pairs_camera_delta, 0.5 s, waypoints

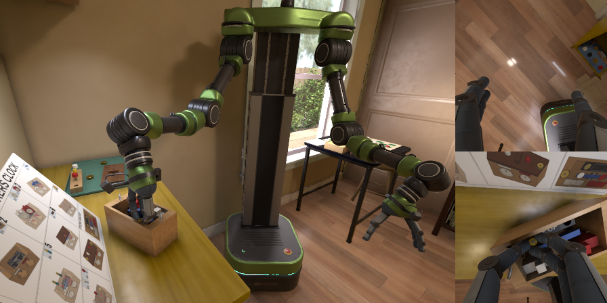R -217 172 552, -12 92 37, -67 -35 66, 0, tips 0 -9 145, 12 13 146, -12 3 144. L 532 288 695, -9 99 12, -97 -11 21, 126, tips 0 75 145, 12 -74 147, -12 -74 147. Base. Camera 1258, 3 -94 -34

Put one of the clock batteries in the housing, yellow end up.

R: position x=+0 y=+1 z=+1 grip=+6 thumb thumb_x=+0 thumb_y=-6 thumb_z=+0 index index_x=+0 index_y=+3 index_z=-1 middle middle_x=+0 middle_y=+0 middle_z=+0 | L: position x=+0 y=+0 z=+0 rotation rx=-0.1 ry=+0.0 rz=+0.0 | base forward=+0 left=+0 turn_left=+0.0
